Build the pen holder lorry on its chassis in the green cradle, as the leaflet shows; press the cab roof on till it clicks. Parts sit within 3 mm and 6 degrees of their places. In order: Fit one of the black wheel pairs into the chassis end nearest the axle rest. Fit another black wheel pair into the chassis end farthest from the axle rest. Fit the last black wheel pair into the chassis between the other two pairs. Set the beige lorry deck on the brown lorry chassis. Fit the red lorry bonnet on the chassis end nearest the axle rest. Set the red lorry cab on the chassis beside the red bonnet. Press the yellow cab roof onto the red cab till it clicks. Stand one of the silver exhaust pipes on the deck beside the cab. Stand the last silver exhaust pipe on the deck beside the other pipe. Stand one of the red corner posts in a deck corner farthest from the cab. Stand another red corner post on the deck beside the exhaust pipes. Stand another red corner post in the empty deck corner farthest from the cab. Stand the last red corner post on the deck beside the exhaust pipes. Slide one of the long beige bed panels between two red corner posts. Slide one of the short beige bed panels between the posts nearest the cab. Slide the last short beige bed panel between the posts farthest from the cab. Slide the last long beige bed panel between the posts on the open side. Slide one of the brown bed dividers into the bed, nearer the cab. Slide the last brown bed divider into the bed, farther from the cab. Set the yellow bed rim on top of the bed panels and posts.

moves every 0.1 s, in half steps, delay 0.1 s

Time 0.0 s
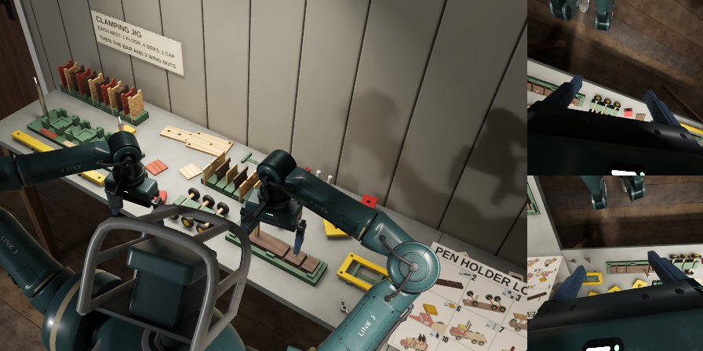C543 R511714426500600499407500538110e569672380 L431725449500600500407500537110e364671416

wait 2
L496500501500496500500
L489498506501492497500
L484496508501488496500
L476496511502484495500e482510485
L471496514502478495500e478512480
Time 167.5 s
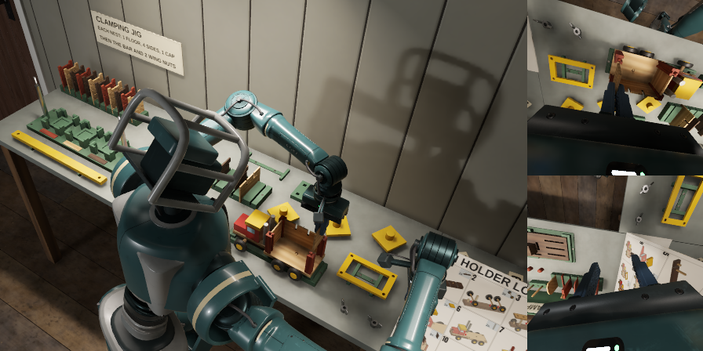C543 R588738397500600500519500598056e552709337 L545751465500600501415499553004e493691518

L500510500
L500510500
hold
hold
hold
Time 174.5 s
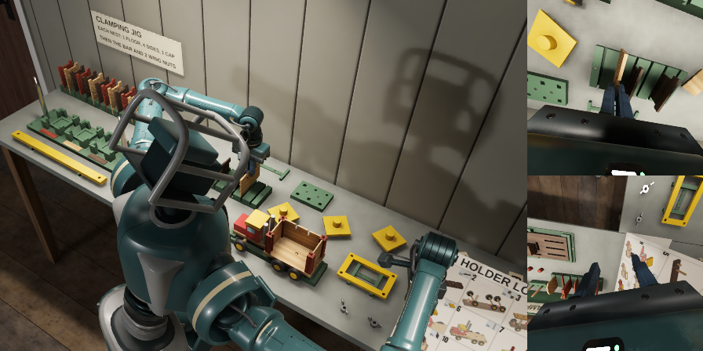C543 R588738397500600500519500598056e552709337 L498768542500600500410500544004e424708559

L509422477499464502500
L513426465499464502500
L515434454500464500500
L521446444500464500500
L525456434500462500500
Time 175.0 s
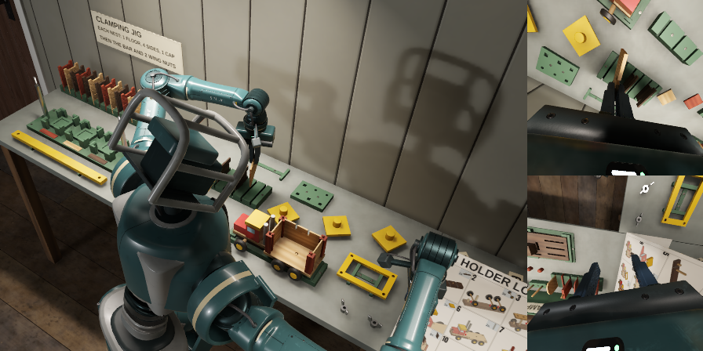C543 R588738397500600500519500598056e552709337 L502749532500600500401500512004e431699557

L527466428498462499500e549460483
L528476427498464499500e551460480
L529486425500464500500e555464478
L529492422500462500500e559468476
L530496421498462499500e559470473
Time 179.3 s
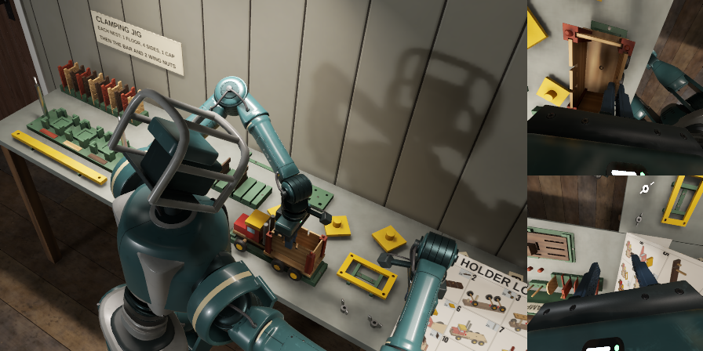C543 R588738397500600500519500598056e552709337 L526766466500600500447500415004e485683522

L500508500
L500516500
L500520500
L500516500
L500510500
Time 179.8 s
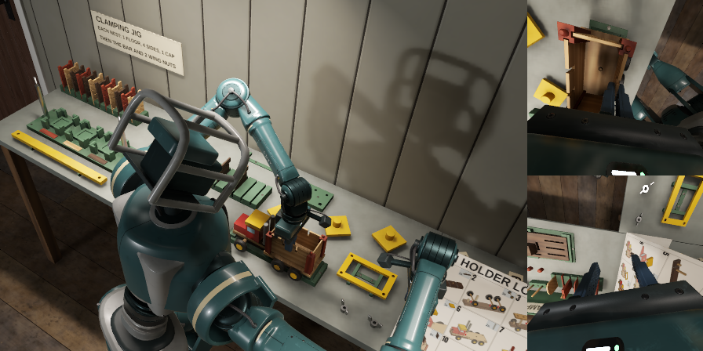C543 R588738397500600500519500598056e552709337 L526770466500600500447500415004e486685522

L500504500500500500511
hold
hold
hold
L500496500
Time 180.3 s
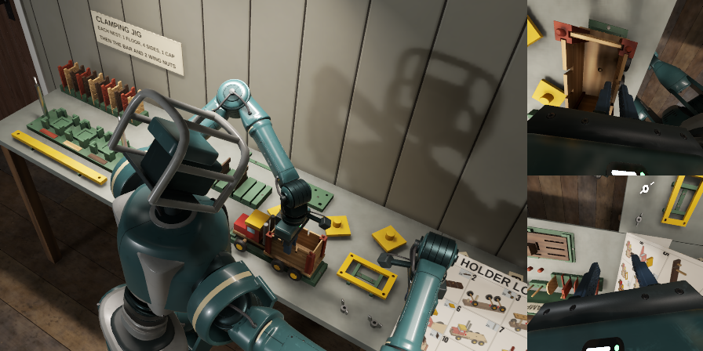C543 R588738397500600500519500598056e552709337 L526770466500600500447500415015e487685522

L500478500e492484497
L498460503
L490452517500508500500
L480454535500520500500
L468466558500530500500
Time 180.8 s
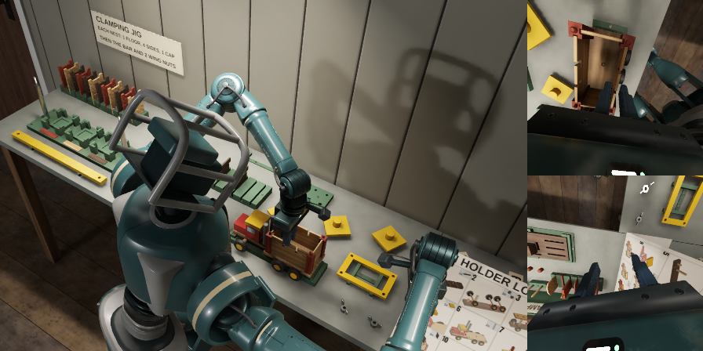C543 R588738397500600500519500598056e552709337 L524761469500600500441500419015e481681526

L458478576500536500500
L453490582499538502500
L452494584502538501500e426514563
L452498584502536501500e420516556
L452498584500538500500e416522553
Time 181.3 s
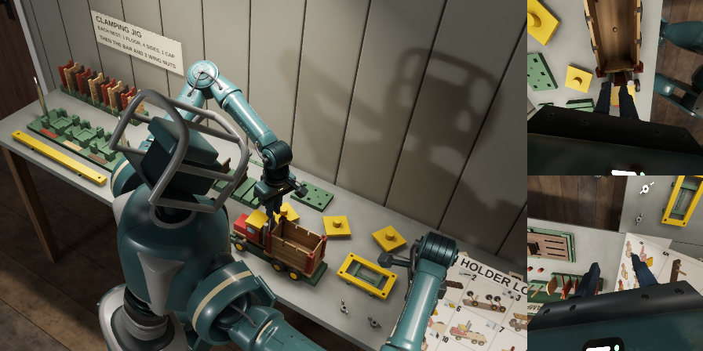C543 R588738397500600500519500598056e552709337 L512757491500600500417500444015e461684543

L452500584500538500500e413528549
L454500585502538501500e413530543
L454500585502538501500e411534535
L452502584502538501500e407536530
L452500584502538501500e410538522
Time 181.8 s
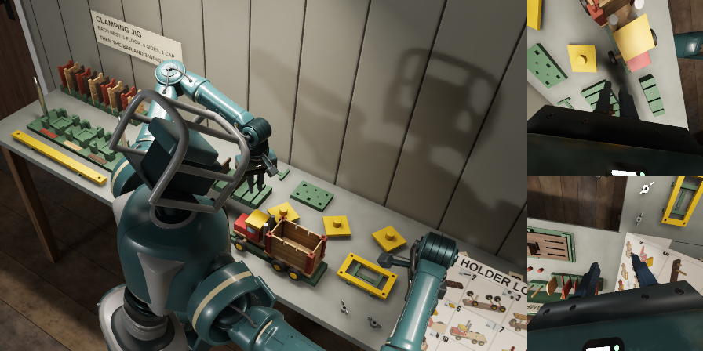C543 R588738397500600500519500598056e552709337 L499758514500600500403500476015e436693554

L452500584500538500500e412538513
L452500584500538500500
L454502585502540501500
L454504585502540501500
L454506585502538501500
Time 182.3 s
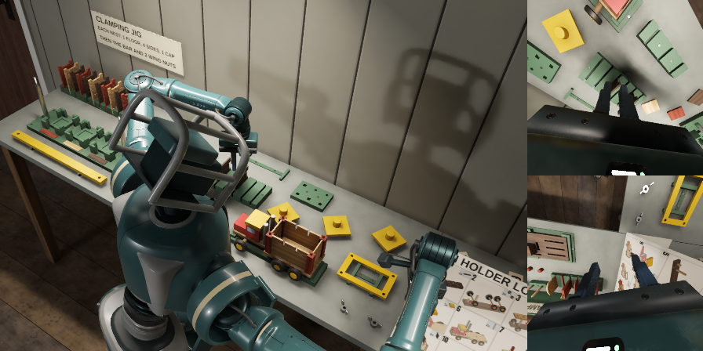C543 R588738397500600500519500598056e552709337 L485758539500600500401500516015e413704556

L452510584502538501500
L455518581500538500500
L462538566500538500500
L472556549502538501500
L486558527502530501500
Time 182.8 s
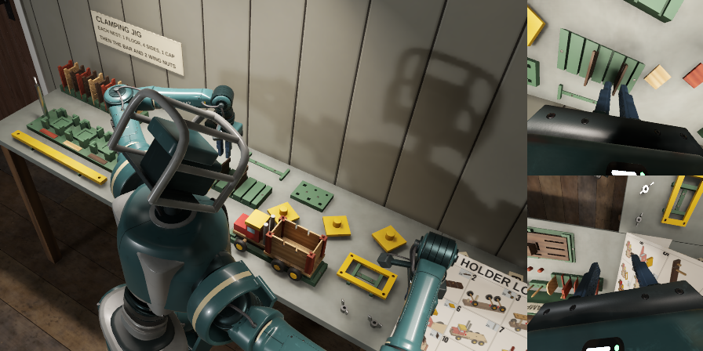C543 R588738397500600500519500598056e552709337 L475766556500600499411500546015e400714554

L497550510500518500500
L502530501500508500500
hold
hold
hold
hold
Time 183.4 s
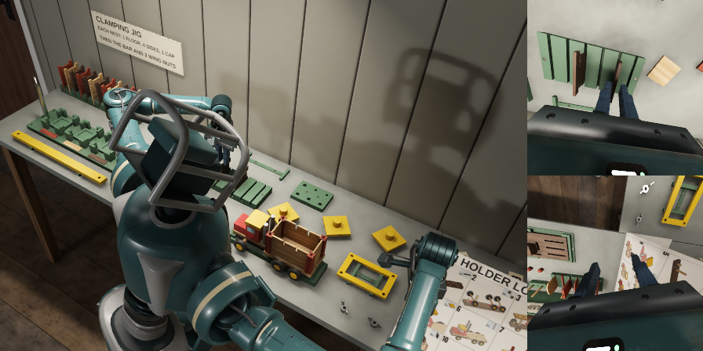C543 R588738397500600500519500598056e552709337 L475773557500600499415500553015e400716553

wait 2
L500514500
L500528500
L500534500
L500530500
L500518500
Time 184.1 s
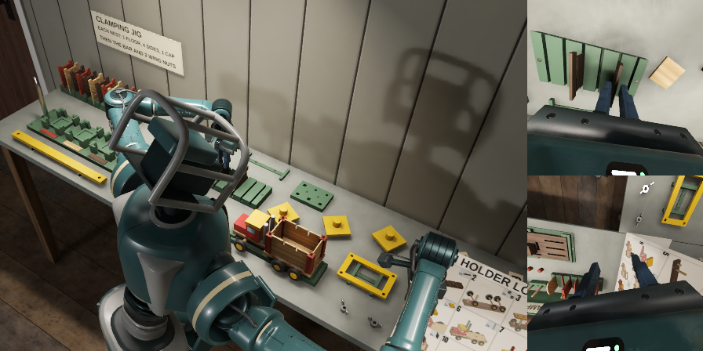C543 R588738397500600500519500598056e552709337 L475778557500600499415500553015e400716554

L500506500
hold
L500500500500500500485
hold
hold
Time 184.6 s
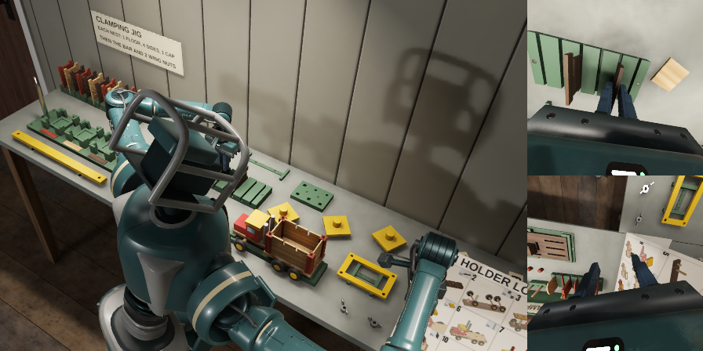C543 R588738397500600500519500598056e552709337 L475780557500600499415500553005e400717554

hold
L500496500
L500480500
L501460498
L502436497e501486498
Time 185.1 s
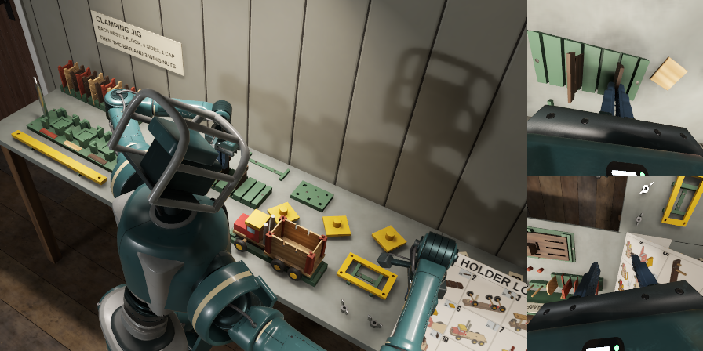C543 R588738397500600500519500598056e552709337 L475776557500600500415500553004e400716554

L506420492e504478501
L512410479e515472503
L520408465e525466506
L532416449
L541432436
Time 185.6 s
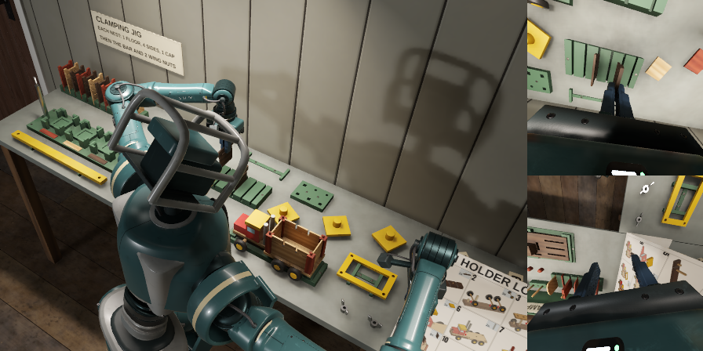C543 R588738397500600500519500598056e552709337 L480753550500600500415500553004e405708555

L549450424
L555466416
L556482412e572448500
L557492410e575448495
L557496410498498499500e581454489
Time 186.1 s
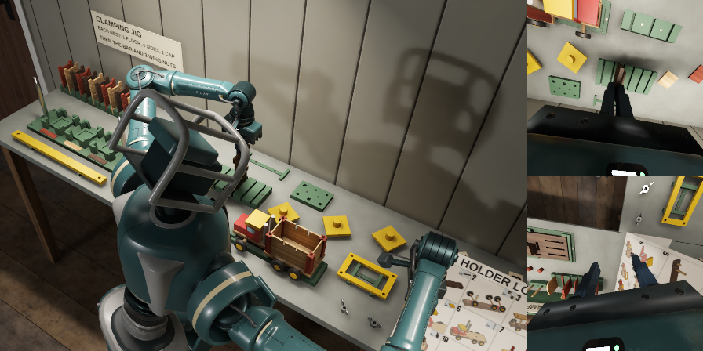C543 R588738397500600500519500598056e552709337 L495744525499600500415499553004e424694555

L557500410e588460484
L558500411e592462477
L558500411e593464470
L558500411e593468463
L558502409e593474456
